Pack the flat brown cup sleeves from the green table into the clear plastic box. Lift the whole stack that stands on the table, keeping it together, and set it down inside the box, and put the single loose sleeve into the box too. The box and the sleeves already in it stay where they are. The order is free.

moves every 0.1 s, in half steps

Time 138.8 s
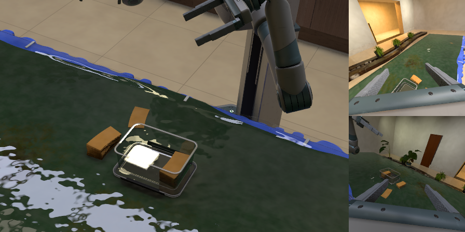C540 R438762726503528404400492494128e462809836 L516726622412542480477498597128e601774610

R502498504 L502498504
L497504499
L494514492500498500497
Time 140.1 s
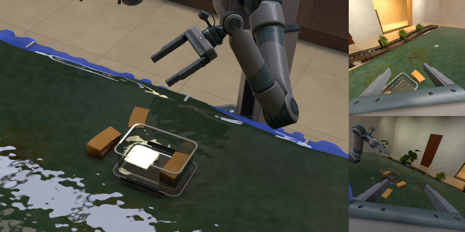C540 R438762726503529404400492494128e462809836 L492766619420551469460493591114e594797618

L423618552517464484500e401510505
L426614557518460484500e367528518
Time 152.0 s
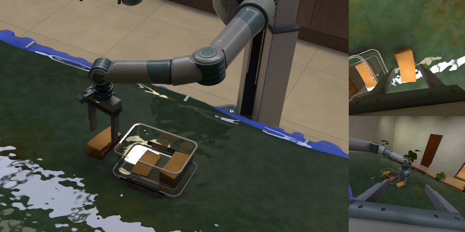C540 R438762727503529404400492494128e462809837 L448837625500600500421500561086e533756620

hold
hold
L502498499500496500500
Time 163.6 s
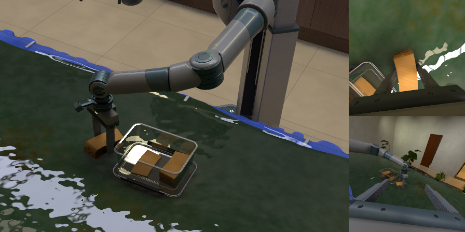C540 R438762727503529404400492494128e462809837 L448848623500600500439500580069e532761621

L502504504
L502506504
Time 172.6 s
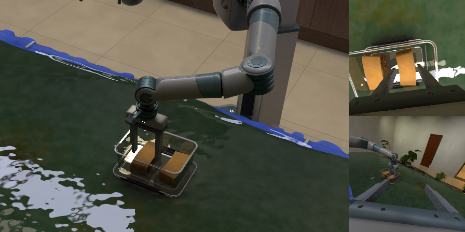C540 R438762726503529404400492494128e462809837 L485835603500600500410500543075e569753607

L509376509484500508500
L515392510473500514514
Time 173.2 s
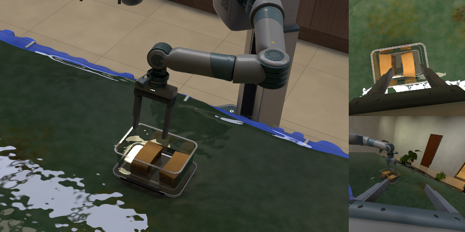C540 R438762727503529404400492494128e462809837 L488813605489597477410500543095e580747606

L514466513472500515500
L510474511481500510500
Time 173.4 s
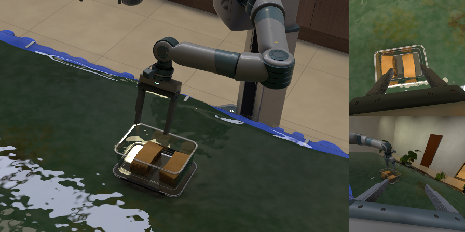C540 R438762727503529404400492494128e462809837 L489810606484593468410500544095e582747606

hold
hold
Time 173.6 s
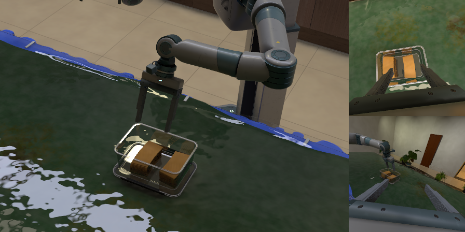C540 R438762726503529404400492494128e462809837 L490809607482592464410500544095e583747606

L502496504
L502496504498500501500
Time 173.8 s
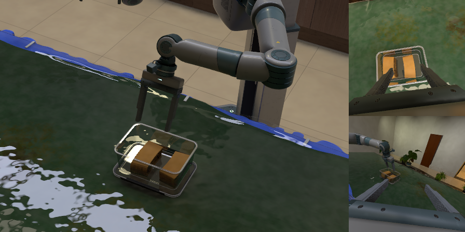C540 R438762726503529404400492494128e462809837 L490809607482592464410500544095e583747606

hold
hold
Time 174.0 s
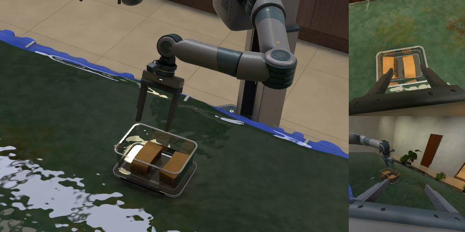C540 R438762726503529404400492494128e462809837 L490809607482591464410500544095e583747606

hold
hold
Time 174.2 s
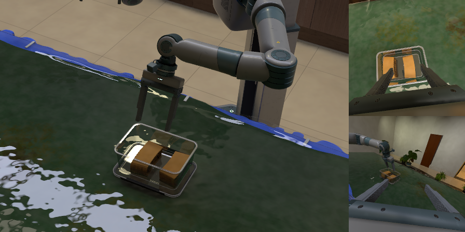C540 R438762726503529404400492494128e462809837 L490809607482591463410500544095e583747606

L501498502
hold
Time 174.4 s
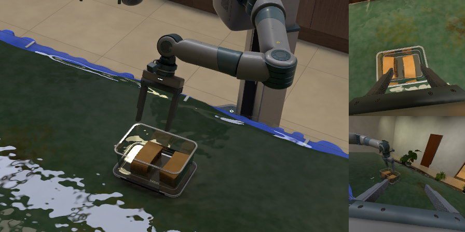C540 R438762726503529404400492494128e462809837 L490809607482591463410500544095e583747606

hold
hold
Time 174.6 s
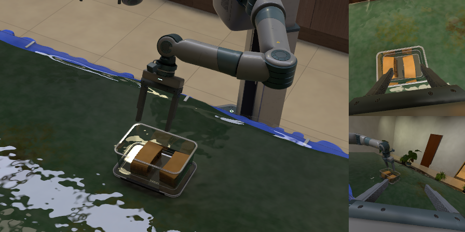C540 R438762726503529404400492494128e462809837 L490809607482591463410500544095e583747606

hold
hold
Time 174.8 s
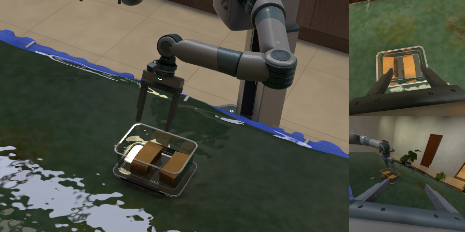C540 R438762726503529404400492494128e462809837 L490809607482591463410500544095e583747606

done
